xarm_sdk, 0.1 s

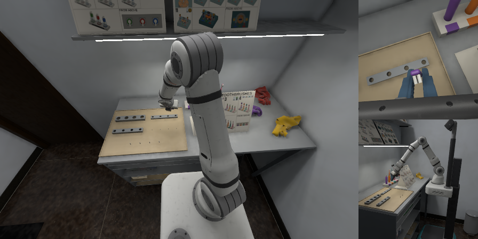R 603 158 159, 50 -12 -86, -24 -97 0, 13. Base. Camera 0 145 759, 63 -4 -77, -7 -100 0
arm.set_servo_cartesian([603.1, 157.9, 158.8, -179.9, -31.2, -13.8])
arm.set_gripper_position(102)
base.move(0.0, 0.0, 0.0)

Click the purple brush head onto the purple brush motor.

arm.set_servo_cartesian([643.8, 127.1, 178.5, -180.0, -31.4, -13.7])
arm.set_gripper_position(0)
